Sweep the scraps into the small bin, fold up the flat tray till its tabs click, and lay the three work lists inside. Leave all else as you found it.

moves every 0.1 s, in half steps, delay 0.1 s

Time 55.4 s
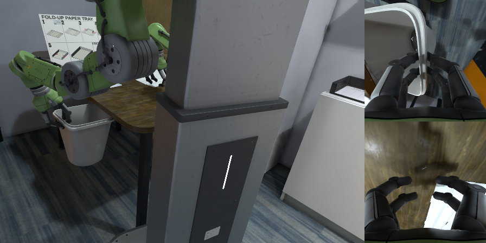C526 R480600554507599510417500556040t519470630i518526630m482523630r482477630e520543484 L396621464525594524432534435000t518504645i518491646m482493646r482505646e444553407

R509508508502500499500t500506500i500495500m500495500r500505500
R508510506t500506500i500495500m500495500r500505500
R505510503t500506500i500495500m500495500r500505500
R503510503t500505500i500495500m500495500r500505500
R503508500t500504500i500495500m500495500r500505500
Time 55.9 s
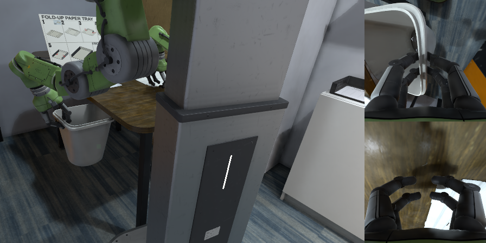C526 R482603556508599511417500556023t519479630i518518630m482515630r482485630e520544485 L396621464525594524432534435000t518504645i518491646m482493646r482505646e444553407

R503510497t500504500i500495500m500495500r500505500
R502510499t500505500i500495500m500495500r500505500
R502510499t500505500i500495500m500495500r500505500
R502508499t500505500i500495500m500495500r500505500
R502508499t500505500i500495500m500495500r500505500
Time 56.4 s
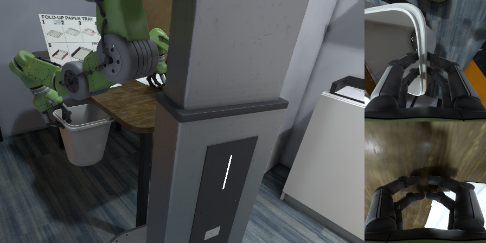C526 R482606556508599511417500556010t519485631i518511630m482508631r482491631e520544485 L396621464525594524432534435000t518504645i518491646m482493646r482505646e444553407

R502506499t500505500i500495500r500504500
R502506499t500505500i500495500
Rt500504500
Rt500504500 Lt500472481
Rt500504500
